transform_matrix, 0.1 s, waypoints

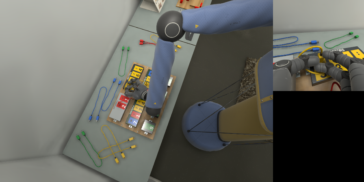R 844 -72 923, 71 -47 -53, -53 -85 5, 0, tips 0 -9 159, 15 18 164, -15 0 157. Base. Camera 674 315 2005, 9 -31 -95, -99 -14 -5
matrix: 0.471 -0.529 0.706 0.844 -0.245 -0.847 -0.472 -0.072 0.847 0.049 -0.529 0.923; gripper: 0.000; thumb: 0.000 -0.009 0.159; index: 0.015 0.018 0.164; middle: -0.015 0.000 0.157
base: 0.000 0.000 0.000

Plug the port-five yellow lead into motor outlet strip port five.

matrix: 0.484 -0.525 0.700 0.843 -0.246 -0.850 -0.466 -0.073 0.840 0.053 -0.541 0.916; thumb: 0.000 0.008 0.146; index: 0.015 -0.006 0.150; middle: -0.015 -0.007 0.152
